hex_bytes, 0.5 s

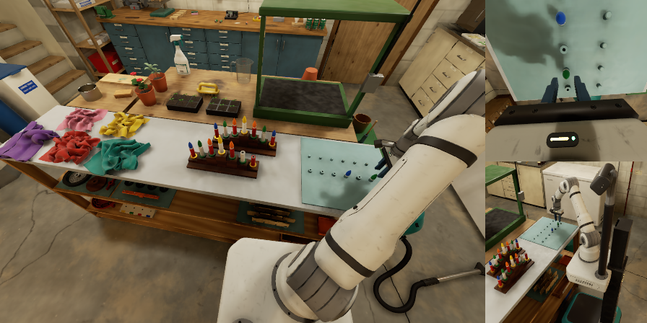R 583 626 440, 0 100 0, 19 0 98, 32. Base. Camera 707, 0 79 62, 100 0 0

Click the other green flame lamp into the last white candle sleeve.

7FB80495F800800800B68800800800
